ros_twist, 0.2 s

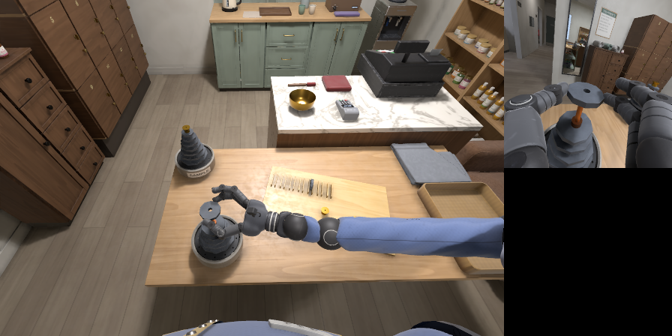R 502 120 1079, 27 96 -9, 95 -25 18, 70, tips 0 -45 176, 15 58 178, -15 37 176. Base. Head 0 50. Camera 132 -7 1727, 64 0 -77, 0 -100 0

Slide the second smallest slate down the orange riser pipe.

twist: {linear: {x: 0.003, y: 0.001, z: -0.032}, angular: {x: 0.00, y: 0.00, z: 0.00}}
gripper: {position: 0.055}
thumb: {thumb_x: 0.000, thumb_y: 0.000, thumb_z: 0.000}
index: {index_x: 0.000, index_y: 0.000, index_z: 0.000}
middle: {middle_x: 0.000, middle_y: 0.000, middle_z: 0.000}
cmd_vel: {linear: {x: 0.000, y: 0.000}, angular: {z: 0.00}}
head: {pan: 0.00, tilt: 0.00}
